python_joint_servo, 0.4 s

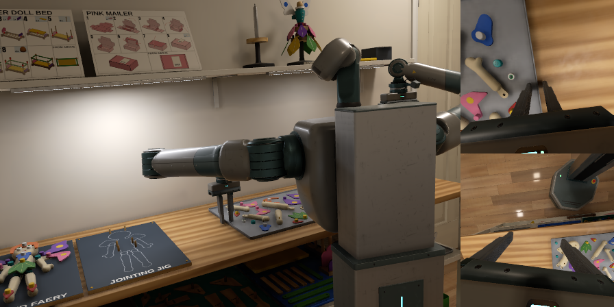R joints 128 72 -96 121 -64 109 -127, 419 -405 1111, 0 0 -100, 0 100 0, 128. L joints 84 48 -95 104 84 -81 71, 593 280 799, 0 0 -100, -25 97 0, 30. Torso joints 633. Base. Camera -920 519 1356, 97 -18 -18, -19 -98 -8
right.servo_j([2.229, 1.252, -1.672, 2.104, -1.112, 1.907, -2.221])
right.gripper.move(0.128)
left.servo_j([1.467, 0.843, -1.664, 1.812, 1.459, -1.422, 1.235])
left.gripper.move(0.030)
torso.move(0.633)
base.move(0.000, 0.000, 0.000)

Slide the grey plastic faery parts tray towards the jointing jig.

left.servo_j([1.465, 0.847, -1.663, 1.814, 1.457, -1.416, 1.234])
left.gripper.move(0.000)
